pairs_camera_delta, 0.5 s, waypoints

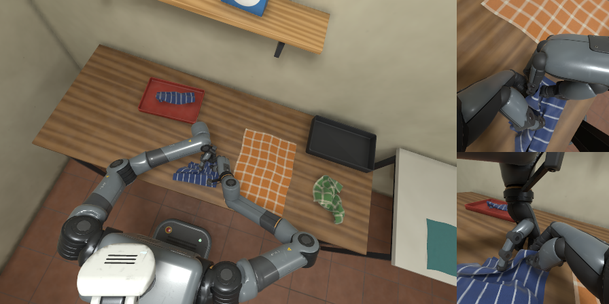R -80 58 1120, -54 5 84, 24 -95 21, 0, tips 16 37 124, 24 50 125, 6 47 125, -14 42 56. L -114 74 1134, -29 89 34, -48 18 -86, 58, tips 16 -10 123, 27 -84 125, 6 -84 125, -13 -41 67. Base. Camera 1146, 11 -33 -94

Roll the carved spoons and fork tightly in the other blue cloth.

R: position x=+0 y=+0 z=+0 thumb thumb_x=+1 thumb_y=+11 thumb_z=-4 index index_x=+0 index_y=-5 index_z=-1 middle middle_x=+0 middle_y=-3 middle_z=-2 ring ring_x=+0 ring_y=+0 ring_z=+0 | L: position x=-8 y=+12 z=-5 rotation rx=+0.0 ry=+0.0 rz=-0.1 grip=+1 thumb thumb_x=+0 thumb_y=+1 thumb_z=+1 index index_x=+0 index_y=+0 index_z=+0 middle middle_x=+0 middle_y=+0 middle_z=+0 ring ring_x=+0 ring_y=+0 ring_z=-1 | base forward=+0 left=+0 turn_left=+0.0
